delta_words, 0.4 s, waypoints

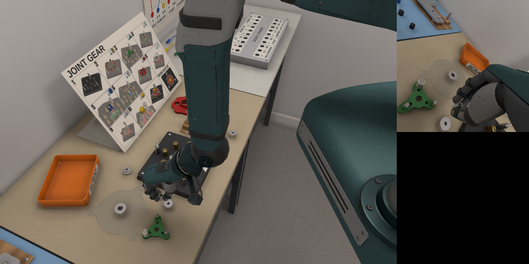R -90 653 411, -1 100 3, -97 -2 24, 5, tips 15 37 124, 23 56 125, 7 58 125. Base. Camera 733, 0 72 70, 100 -1 0

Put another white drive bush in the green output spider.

R left 12 down 28 near 26 ccw 3 close 5t500505498i500497499m499495498 B500500500
